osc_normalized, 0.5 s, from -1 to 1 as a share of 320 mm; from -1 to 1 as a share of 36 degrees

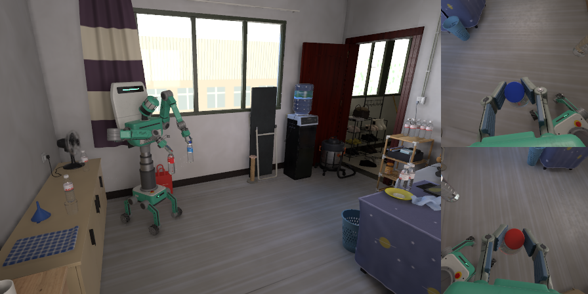R 494 -148 945, 55 36 -75, 54 -84 0, 27. L 465 174 945, 62 -23 -75, -35 -94 0, 27. Base. Camera 1893 -1725 1621, -47 83 -29, 87 49 -1

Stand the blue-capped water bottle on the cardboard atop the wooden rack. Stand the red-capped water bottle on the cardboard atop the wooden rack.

[0.000, 0.000, 0.000, 0.000, 0.000, 0.000, 0.70, 0.000, 0.000, 0.000, 0.000, 0.000, 0.000, 0.70, 0.000, 0.000, 0.318]
